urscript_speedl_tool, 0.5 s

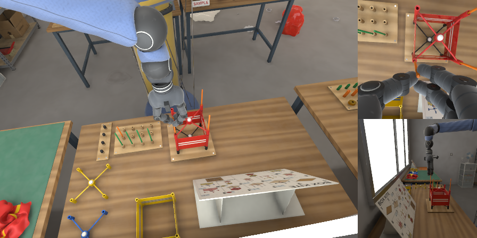R -59 568 421, 7 100 6, 99 -8 12, 0, tips 0 -10 176, 15 9 178, -15 4 177. Base. Camera 869, -5 80 60, 100 7 0

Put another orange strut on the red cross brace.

speedl(in_tool([-0.001, -0.002, 0.023, 0.00, 0.00, 0.00]), a=5)
rq_move(255)
set_thumb([0.000, 0.000, 0.000])
set_index([0.000, 0.000, 0.000])
set_middle([0.000, 0.000, 0.000])
set_base([0.000, 0.000, 0.000])
